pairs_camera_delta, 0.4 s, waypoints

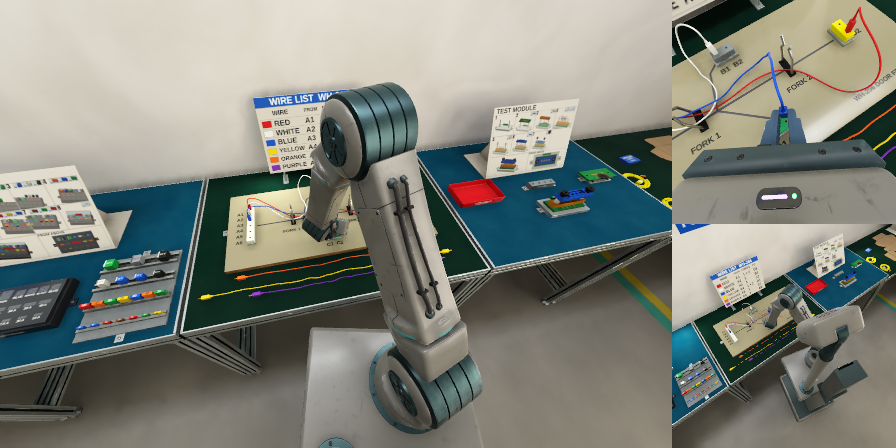R 1 -4 838, 20 -3 98, 95 24 -19, 11. Base. Camera 1605, 0 -62 -78

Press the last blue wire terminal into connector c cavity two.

position x=+0 y=+8 z=+7 rotation rx=+0.4 ry=+0.3 rz=+0.1 grip=-5 | base forward=+0 left=+0 turn_left=+0.0
